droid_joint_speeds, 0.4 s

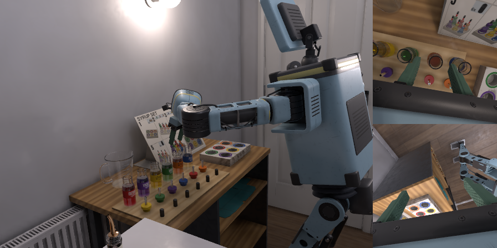R joints 146 93 -118 125 -72 93 130, 313 -395 1095, 2 26 -97, -100 8 0, 110. L joints 98 60 -80 108 72 -84 -125, 517 328 1043, 33 5 -94, 12 -99 -1, 56. Torso joints 489. Base. Camera -425 1271 1470, 66 -71 -26, -74 -67 -5

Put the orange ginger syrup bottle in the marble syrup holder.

[0.00, 0.00, 0.00, -0.01, 0.00, 0.00, -0.01, 0.00, 0.00, -0.01, 0.00, 0.00, 0.00, -0.01, 0.01, 0.49, 0.000, 0.002, -0.019, -0.005]
